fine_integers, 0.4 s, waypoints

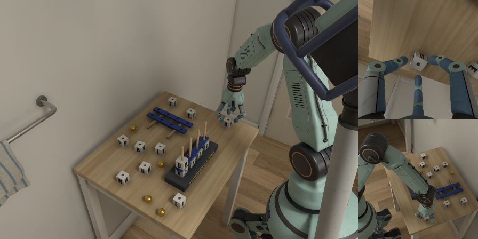R 296 -257 49, 1 0 -100, 98 -21 1, 50, tips 0 -33 146, 28 16 147, -29 17 147. Base. Camera 101 727 880, 30 -69 -66, -91 -42 3
29564,-25722,4914,24428,19661,93,4988,0,-3307,14642,2844,1602,14692,-2869,1653,14694,0,0,0

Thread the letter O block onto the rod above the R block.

29590,-25745,3395,24358,19728,126,3740,0,-2690,14641,2089,1280,14578,-2216,1212,14580,-31,-33,1
